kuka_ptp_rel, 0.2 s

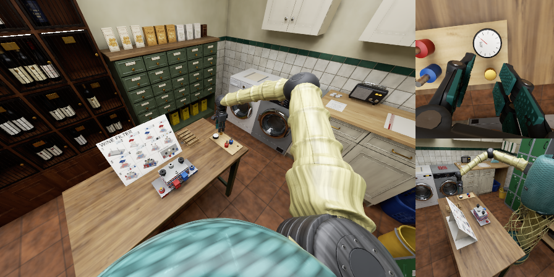R joints 104 43 44 74 113 59 -66, 861 -442 104, -1 0 -100, 100 -6 -1, 38. Torso joints 820. Base. Camera 126 -33 812, 66 -27 -70, -38 -92 0

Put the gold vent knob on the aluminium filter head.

PTP_REL {A1 -2.30, A2 -0.14, A3 1.13, A4 -3.44, A5 0.23, A6 -0.14, A7 -7.82}
